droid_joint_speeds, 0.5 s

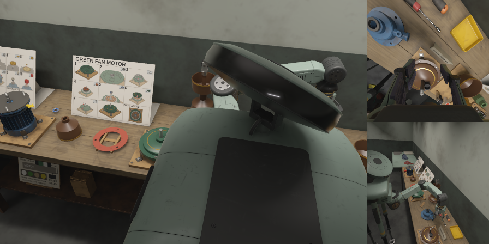R joints -23 107 73 102 73 102 55, 637 -242 209, 6 0 -100, 66 -75 4, 58. Torso joints 594. Base. Camera -297 66 934, 74 16 -65, 22 -98 1

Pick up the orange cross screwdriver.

[-0.20, -0.07, 0.15, -0.20, 0.18, -0.11, -0.21, 0.51, 0.000, 0.000, 0.000, 0.000]
